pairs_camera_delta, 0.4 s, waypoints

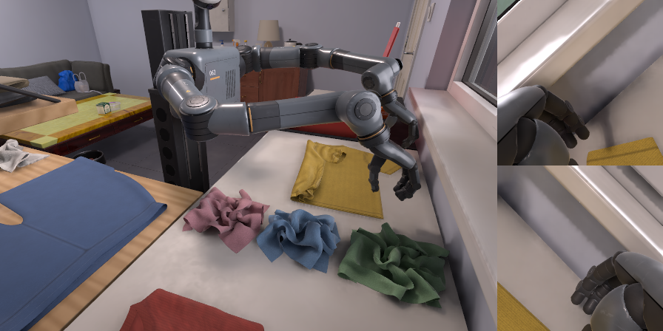R 335 53 654, 0 89 46, 98 10 -19, 34, tips 16 21 124, 26 72 125, 6 72 125, -15 72 121. L 486 -76 891, -1 88 47, -86 -24 44, 34, tips 17 -21 124, 26 -72 125, 6 -73 125, -15 -72 121. Base. Camera 1199, 0 -88 -47

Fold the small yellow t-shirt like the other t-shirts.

R: position x=-4 y=+8 z=+9 rotation rx=+0.2 ry=-12.2 rz=-6.7 grip=-4 thumb thumb_x=+1 thumb_y=+4 thumb_z=+0 index index_x=+0 index_y=-1 index_z=+0 middle middle_x=+0 middle_y=-1 middle_z=+0 ring ring_x=+0 ring_y=-1 ring_z=+0 | L: position x=-1 y=+10 z=+4 rotation rx=-0.4 ry=+1.5 rz=+1.1 grip=-1 thumb thumb_x=+0 thumb_y=+0 thumb_z=+0 index index_x=+0 index_y=+1 index_z=+0 middle middle_x=+0 middle_y=+1 middle_z=+0 ring ring_x=+0 ring_y=+0 ring_z=+0 | base forward=+0 left=+0 turn_left=+0.0
